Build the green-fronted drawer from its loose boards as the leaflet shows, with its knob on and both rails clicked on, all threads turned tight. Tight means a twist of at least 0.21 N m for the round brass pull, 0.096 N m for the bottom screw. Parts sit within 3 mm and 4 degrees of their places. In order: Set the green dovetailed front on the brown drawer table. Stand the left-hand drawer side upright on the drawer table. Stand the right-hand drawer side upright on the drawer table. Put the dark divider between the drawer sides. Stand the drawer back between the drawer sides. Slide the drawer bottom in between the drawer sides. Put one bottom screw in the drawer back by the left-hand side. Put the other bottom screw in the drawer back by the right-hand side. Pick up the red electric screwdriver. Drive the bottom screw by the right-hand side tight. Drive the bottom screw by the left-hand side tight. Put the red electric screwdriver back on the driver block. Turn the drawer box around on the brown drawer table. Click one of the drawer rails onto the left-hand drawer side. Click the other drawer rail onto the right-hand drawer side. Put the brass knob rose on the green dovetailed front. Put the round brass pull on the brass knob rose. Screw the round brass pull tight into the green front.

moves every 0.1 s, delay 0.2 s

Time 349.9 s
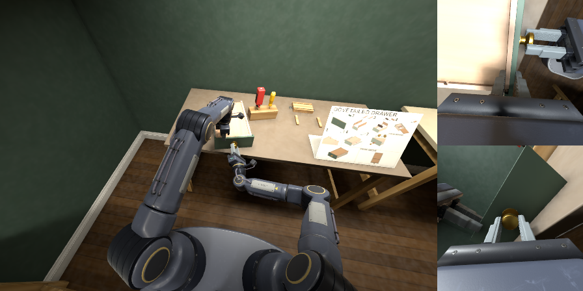C551 R524683398492500600555584504032e594654307 L508673403499600500508500400018e484584335

R501499499495500559500e500501499
R500500499495500558500e500500500
R499500499495500558500e500500500
R499499499495500557500e499501500
R499499499495500558500e500501500
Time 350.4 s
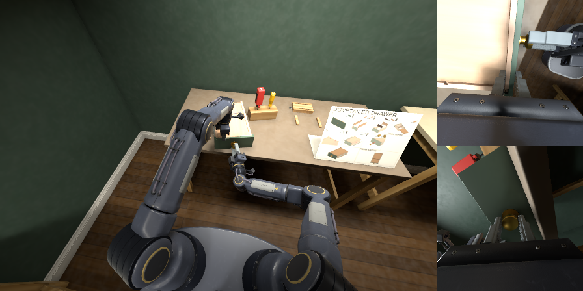C551 R524683398492500600455589496032e594654307 L508673403499600500508500400018e484584335

R499499499496500553500e499500501
R499499499497500543500e500502499
R500499499497500534500e500504497
R500500499498500526500e500502499
R499499499499500521500e500500500
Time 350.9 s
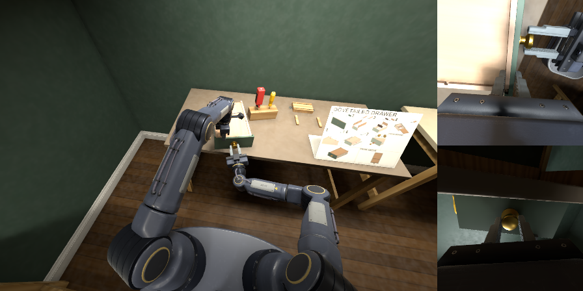C551 R524683398492500600401509492031e594654306 L508673403500600500508500400018e484584335

R499499499499500517500e500500500
R500499499499500512500
Re500498501
R500499499500500503500
hold
